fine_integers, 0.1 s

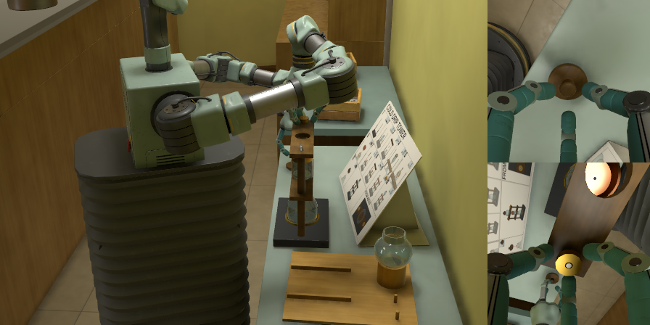R 419 41 296, 0 -1 -100, -88 48 0, 38, tips 0 -27 147, 23 13 147, -23 14 147. L 483 321 63, 0 0 -100, 71 71 0, 34, tips 0 25 146, 21 -13 146, -22 -13 147. Base. Camera -118 -1537 933, 20 88 -42, 97 -24 -4
41890,4111,29580,16058,-26938,134,3794,0,-2703,14671,2342,1307,14682,-2336,1366,14680,48251,32075,6294,11984,29037,23,3385,0,2507,14640,2119,-1266,14617,-2155,-1272,14666,0,0,0

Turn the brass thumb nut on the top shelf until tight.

41872,4044,29603,23919,-20385,66,3764,0,-2624,14699,2283,1264,14689,-2350,1364,14675,48260,32057,6321,11983,29035,23,3407,0,2508,14645,2145,-1294,14628,-2162,-1261,14635,-15,-15,0
